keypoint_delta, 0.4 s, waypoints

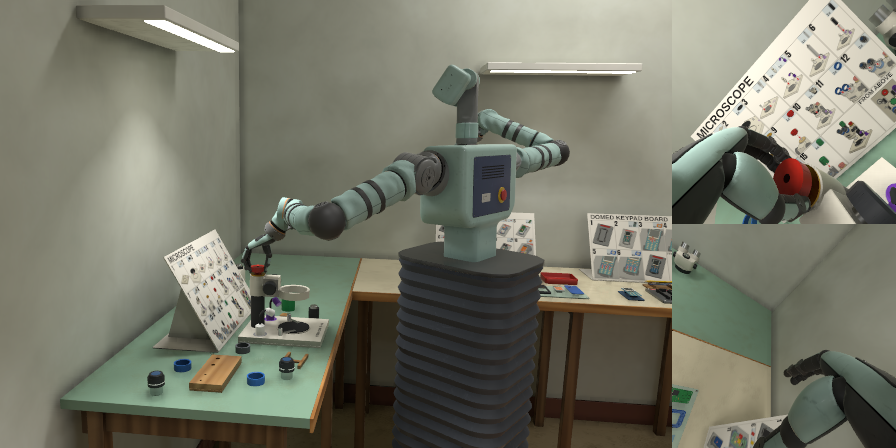R 488 149 2243, 0 100 1, -78 -1 62, 81, tips 13 -10 103, 18 89 104, 3 90 105. L -225 430 1638, 0 100 -1, 100 0 -4, 29, tips 13 -18 104, 21 -60 105, 4 -59 105. Base. Camera 631, 0 17 98, 100 -2 0

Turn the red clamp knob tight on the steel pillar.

R499500501501500498501501498t500500500i500500500m500500500 L499500500483499486522500515t502472490i498517495m500514495 B500500500
